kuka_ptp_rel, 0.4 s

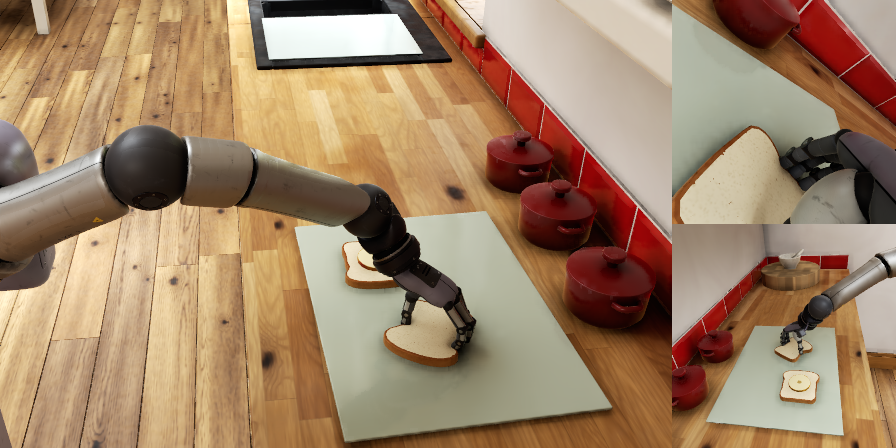R joints 124 16 26 73 101 43 -97, 658 -175 22, 4 4 -100, 85 -53 1, 68, tips 13 -1 105, 18 79 106, 3 79 105, -10 77 102. Torso joints 724. Camera 406 -983 711, 12 84 -53, 99 -13 1

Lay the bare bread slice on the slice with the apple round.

PTP_REL {A1 -0.35, A2 -0.01, A3 0.03, A4 -0.36, A5 -0.03, A6 -0.10, A7 -0.12}
GRIP(68.7)
SET_thumb({thumb_x 0.0, thumb_y -2.5, thumb_z -0.6})
SET_index({index_x -0.1, index_y 1.3, index_z -1.4})
SET_ring({ring_x 0.0, ring_y -1.5, ring_z -0.1})
